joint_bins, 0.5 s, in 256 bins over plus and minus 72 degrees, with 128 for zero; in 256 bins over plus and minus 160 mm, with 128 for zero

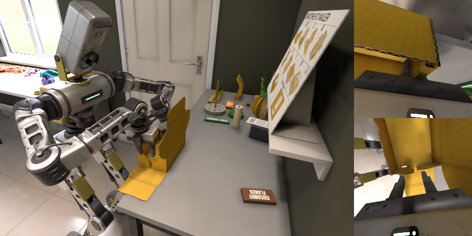R joints 82 28 -71 105 87 -96 158, 415 -48 914, 3 17 -99, 99 12 5, 44. L joints 64 50 -71 127 49 -92 76, 430 180 840, 45 4 -89, -10 100 0, 9. Torso joints 320. Base. Camera 795 -565 1407, -39 79 -47, 89 45 2

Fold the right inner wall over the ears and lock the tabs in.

105 178 145 159 134 159 32 17 128 128 128 128 128 129 128 16 128 128 128 128
